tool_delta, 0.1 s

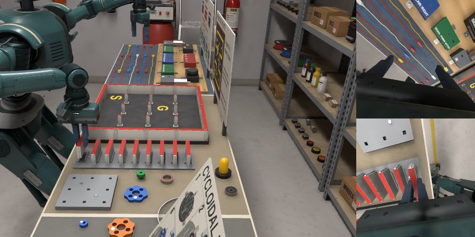R -275 537 905, 0 100 0, -100 0 -2, 11. L -177 410 1724, 0 100 0, 59 0 -81, 110. Base. Camera 1448, 1 45 90, 100 -3 0

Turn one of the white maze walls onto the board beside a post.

R492493468500500492489 L500500500
